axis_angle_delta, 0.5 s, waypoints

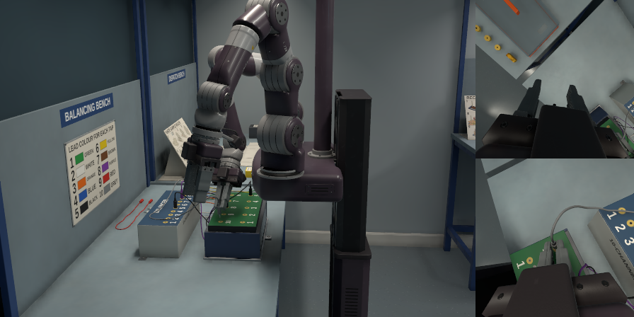R 258 26 164, 14 61 -78, 97 -26 -2, 11. L 248 445 338, 21 14 -97, 58 -82 1, 50. Base. Camera 9 1535 696, 12 -96 -24, -99 -12 -2

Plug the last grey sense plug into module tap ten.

right position: -0.1 0.0 -0.2; rotation: -0.77 -0.24 -0.59 0.2; gripper: 0.0
left position: -0.2 0.0 0.0
base: 0.0 0.0 0.0
